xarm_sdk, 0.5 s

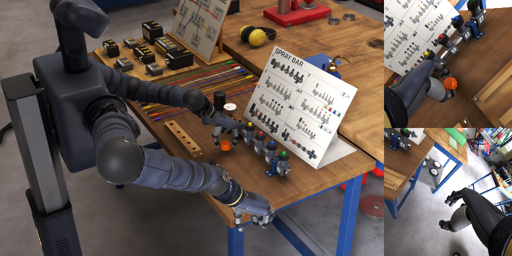R 338 -467 982, 1 1 -100, 98 -18 0, 48, tips 15 15 125, 24 78 125, 6 78 126, -10 40 66, -21 39 59. L 523 6 893, 0 1 -100, -96 26 0, 30, tips 15 -24 124, 24 -69 125, 6 -69 125, -10 -41 58, -21 -40 52. Base. Camera -232 -1348 1985, 35 76 -55, 89 -45 -5
right.set_servo_cartesian([337.7, -466.8, 981.7, 179.7, -0.4, 79.7])
right.set_gripper_position(424)
right.move_thumb(15.2, 15.3, 124.7)
right.move_index(23.7, 78.1, 125.4)
right.move_middle(6.4, 78.3, 125.6)
right.move_ring(-9.6, 40.3, 65.7)
right.move_little(-21.0, 39.4, 59.3)
left.set_servo_cartesian([523.5, 5.6, 892.5, 179.8, 0.3, -105.2])
left.set_gripper_position(262)
left.move_thumb(15.0, -24.0, 124.3)
left.move_index(23.8, -68.6, 125.4)
left.move_middle(6.2, -68.6, 125.2)
left.move_ring(-10.1, -40.5, 57.9)
left.move_little(-21.4, -40.1, 52.4)
base.move(0.0, 0.0, 0.0)

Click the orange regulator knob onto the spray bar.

right.set_servo_cartesian([337.3, -467.2, 981.7, 179.7, -0.4, 79.7])
right.set_gripper_position(421)
right.move_thumb(14.9, 15.7, 124.9)
right.move_index(23.6, 77.4, 125.4)
right.move_ring(-9.7, 40.5, 65.7)
right.move_little(-20.7, 39.4, 59.3)
left.set_servo_cartesian([582.7, 38.0, 966.6, 179.5, 0.2, -88.3])
left.set_gripper_position(134)
left.move_thumb(16.3, -41.0, 120.3)
left.move_index(22.6, -60.3, 123.5)
left.move_middle(5.9, -60.2, 122.2)
left.move_ring(-10.0, -42.1, 56.4)
left.move_little(-21.1, -40.6, 51.7)
